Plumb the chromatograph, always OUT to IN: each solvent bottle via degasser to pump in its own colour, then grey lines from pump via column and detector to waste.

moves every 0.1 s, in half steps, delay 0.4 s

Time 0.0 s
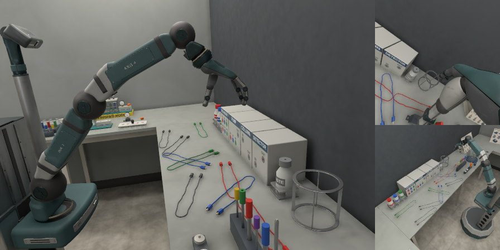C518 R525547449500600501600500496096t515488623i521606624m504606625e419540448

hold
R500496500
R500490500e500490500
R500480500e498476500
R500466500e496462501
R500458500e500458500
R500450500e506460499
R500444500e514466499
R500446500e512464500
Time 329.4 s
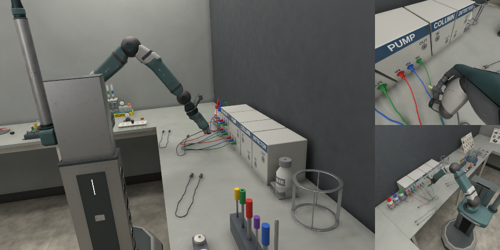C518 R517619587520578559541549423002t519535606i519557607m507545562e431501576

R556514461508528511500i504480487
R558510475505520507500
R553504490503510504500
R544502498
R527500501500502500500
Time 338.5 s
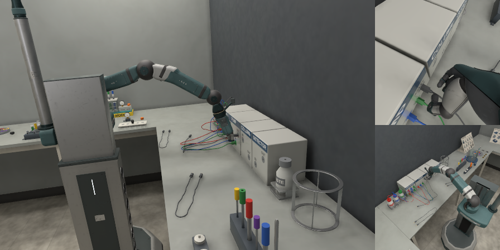C518 R545620570527576558511558419011t518528606i517566608m506544574e445525569

R464478493500502502500
R481490497
hold
hold
hold
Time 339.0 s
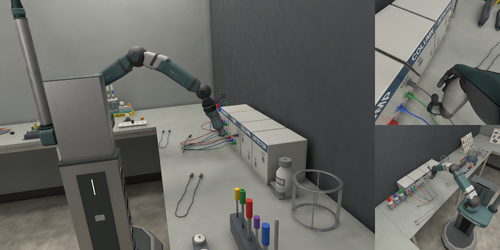C518 R533612567529576558510558419011t518528606i517566608m506544574e437509568

R489508518497492496500t500498500i500502500
R477518539496482491500
R463524562493474485500
R455530574493468483500
R454532580491466483500
R452534582491464483500
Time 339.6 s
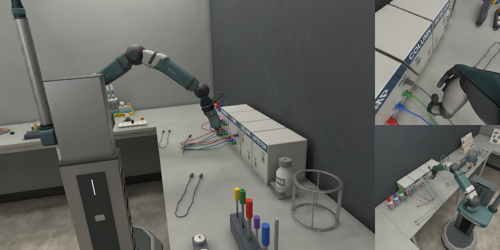C518 R531613570528577558513557419013t518528606i517567608m506544574e436507569

R454534582490464481500
R452534582490466481500
R452534582492466481500
R454532580490466481500
R454532580490466481500
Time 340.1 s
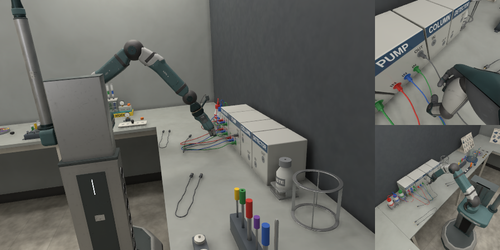C518 R519621589522577560545546424014t518527606i517568608m506544574e433503578

R454532580490466481500
R452532582492466481500
R454532582492468481500
R454532580492468481500
R454532580492466479500
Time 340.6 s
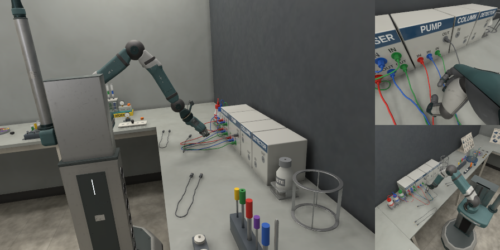C518 R507629609517579559573530439014t518527606i517568608m506544574e433504587

R454532578492466479500
R455530576492468481500
R465522562495476485500
R474516544498484488500
R486510523499492494500
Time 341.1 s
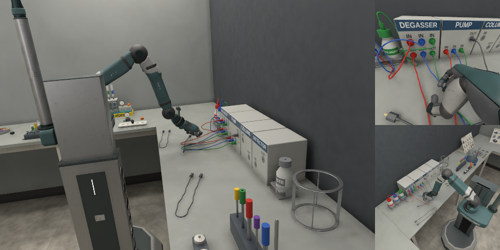C518 R495638629513581557592511463014t518527606i517568608m506544574e434511599

hold
R499500504
R498498502500500500500
R501500504
R504504524500496500500
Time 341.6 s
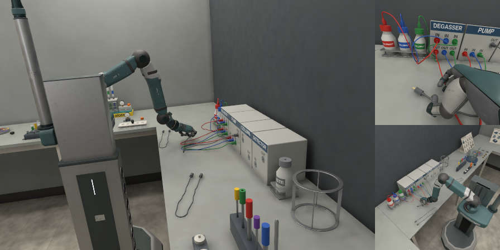C518 R489642640513582556597500478014t518527606i517568608m506544574e434516606

R507512546500492500500
R508516553500490500500
R507520548500492500500
R504524530
R502528512
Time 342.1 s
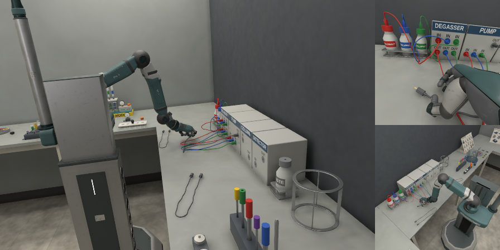C518 R489643643512582556598500480014t518527606i517568608m506544574e434517608

R500520502
hold
Rt499505500i500496500
hold
Ri500496500
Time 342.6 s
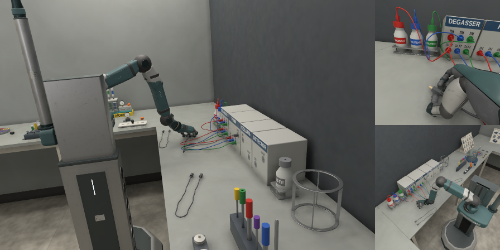C518 R490649652509582557599500484014t518527606i518567607m506544574e435523612

Ri500496500
Ri500496500
Rt499502501i500496501
Rt499503500i500496500
Rt500507497i501493497m500500499
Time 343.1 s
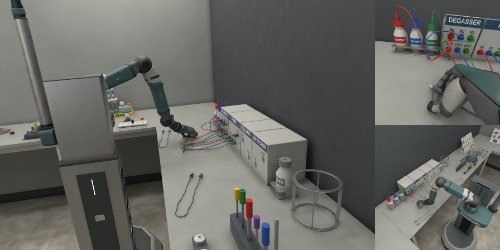C518 R490649652509582557599500484008t518531606i518563607m506544574e435523612

Rt501516491i503485491m500500497
Rt503522486i505480485
Rt502522487i504479486m500500497
Rt503523487m500500497
Rt503520489i504482489m500500497
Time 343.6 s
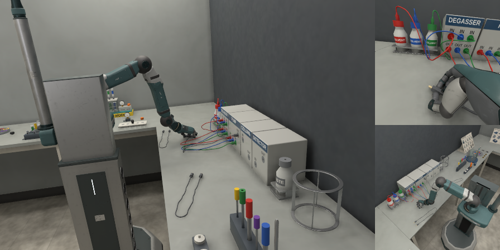C518 R490649652509582557599500484004t518533606i518560608m506544574e435523612

Rt503521487i504480487m500500497
Ri505479486m500500497
Rm500500497
R500500500m500500497
R500482500
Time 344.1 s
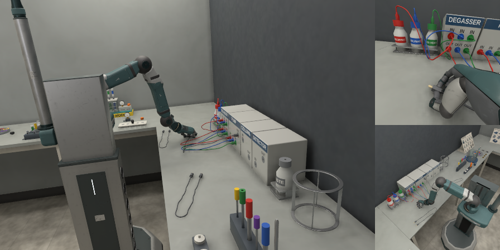C518 R490649652509582557599500484000t518536605i518558607m507544568e435523612

R498460498m500501498
R484450489t503518489i504482488m500501498
R465458474t502514492i503485491m500501498
R443476458500502500500t501511495i502488494m500501498
R428492444500504500500t502510494i502489494
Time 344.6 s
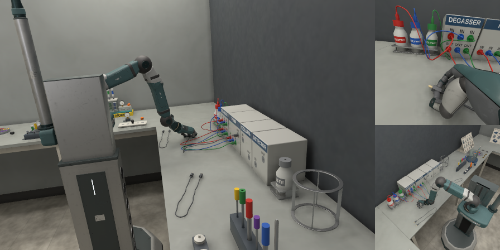C518 R490647652509582557599500484000t518536605i518558607m507544564e434520611

R423500437500506500500t502513493i503487493
R424502433500506500500t503516491i503485491m500500501
R433504425500510500500t503518489i504483489
R446504417500514502500t503520487i504481487m500499501
R464504407500518502500t504522486i505480486
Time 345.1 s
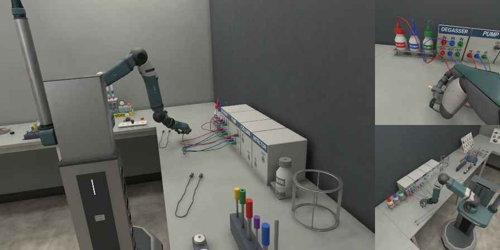C518 R478640641511582556598499482002t517535606i518558607m507546561e431511607

R479502402500522500500
R495502399500524500500
R505502397500526500500
R511504396500528500500
R511504396500528500500
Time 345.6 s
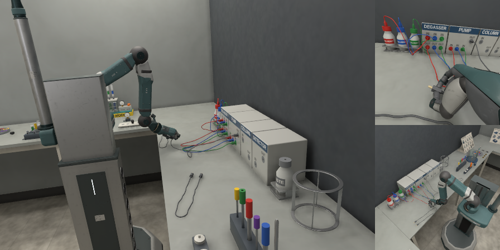C518 R464640620517582555595500470001t517535605i518558607m507545562e435511598

R511502396500530500500
R513500396500530502500
R523498398501530504500t503521487i504481487
R537494403503530506500
R555488414510530508500t504522486i505480486
